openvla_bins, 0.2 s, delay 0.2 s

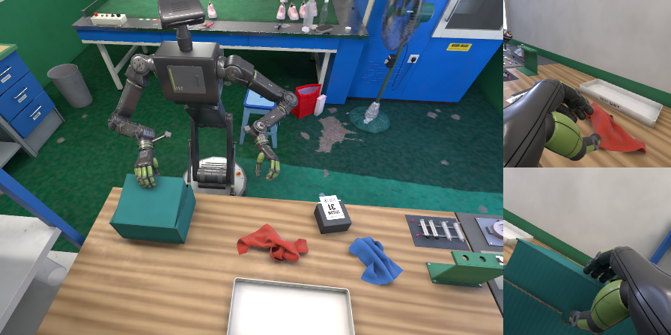R -403 58 1079, 25 94 24, 3 24 -97, 61, tips 16 11 125, 21 86 126, 4 87 125, -12 86 121, -28 85 109. L 49 36 1074, -27 96 -4, -78 -19 59, 30, tips 15 -25 124, 21 -69 125, 4 -69 125, -12 -70 121, -28 -71 109. Base. Camera 1045, 0 -63 -77

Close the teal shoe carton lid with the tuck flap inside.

129 131 140 133 128 127 188 128 130 128 128 128 128 128 128 128 128 128 128 128 128 128 167 133 136 126 152 111 78 128 128 128 128 128 128 128 128 128 128 128 128 128 128 128 128 128 128
